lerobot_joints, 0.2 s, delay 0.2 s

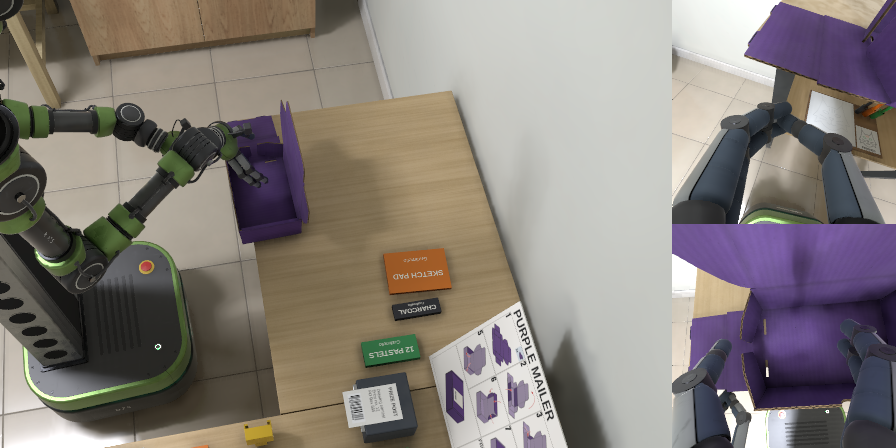R joints -34 -1 105 20 -55 107, 522 55 866, 59 -1 -81, -1 -100 0, 120, tips 0 -69 145, 12 68 146, -12 68 146. L joints 5 -28 95 84 -40 16, 430 184 744, 83 8 -55, 16 -98 9, 0, tips 0 1 142, 12 0 145, -12 -1 144. Torso joints 637. Base. Camera 432 -985 2434, 13 46 -88, 97 -24 2
{"right_j1.pos": -33.7, "right_j2.pos": -1.1, "right_j3.pos": 104.8, "right_j4.pos": 19.5, "right_j5.pos": -55.4, "right_j6.pos": 107.2, "right_grip.pos": 95, "right_thumb_x.pos": 0.0, "right_thumb_y.pos": -68.8, "right_thumb_z.pos": 145.4, "right_index_x.pos": 11.5, "right_index_y.pos": 68.1, "right_index_z.pos": 146.3, "right_middle_x.pos": -11.5, "right_middle_y.pos": 68.0, "right_middle_z.pos": 146.4, "left_j1.pos": 5.2, "left_j2.pos": -28.5, "left_j3.pos": 95.1, "left_j4.pos": 84.4, "left_j5.pos": -39.6, "left_j6.pos": 15.8, "left_grip.pos": 0, "left_thumb_x.pos": 0.0, "left_thumb_y.pos": 1.3, "left_thumb_z.pos": 141.8, "left_index_x.pos": 11.5, "left_index_y.pos": -0.4, "left_index_z.pos": 144.8, "left_middle_x.pos": -11.5, "left_middle_y.pos": -1.3, "left_middle_z.pos": 144.4, "t1.pos": 636.6, "forward.pos": 0.0, "left.pos": 0.0, "turn_left.pos": 0.0}

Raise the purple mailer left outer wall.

{"right_j1.pos": -35.7, "right_j2.pos": 0.8, "right_j3.pos": 100.6, "right_j4.pos": 18.5, "right_j5.pos": -52.6, "right_j6.pos": 108.5, "right_grip.pos": 95, "right_thumb_x.pos": 0.0, "right_thumb_y.pos": -68.6, "right_thumb_z.pos": 145.8, "right_index_x.pos": 11.5, "right_index_y.pos": 68.0, "right_index_z.pos": 146.4, "right_middle_x.pos": -11.5, "right_middle_y.pos": 67.1, "right_middle_z.pos": 146.7, "left_j1.pos": 5.2, "left_j2.pos": -28.5, "left_j3.pos": 95.2, "left_j4.pos": 84.3, "left_j5.pos": -39.6, "left_j6.pos": 16.0, "left_grip.pos": 0, "left_thumb_x.pos": 0.0, "left_thumb_y.pos": 5.6, "left_thumb_z.pos": 144.1, "left_index_x.pos": 11.5, "left_index_y.pos": -2.6, "left_index_z.pos": 145.9, "left_middle_x.pos": -11.5, "left_middle_y.pos": -4.5, "left_middle_z.pos": 145.5, "t1.pos": 636.6, "forward.pos": 0.1, "left.pos": 0.2, "turn_left.pos": 0.0}
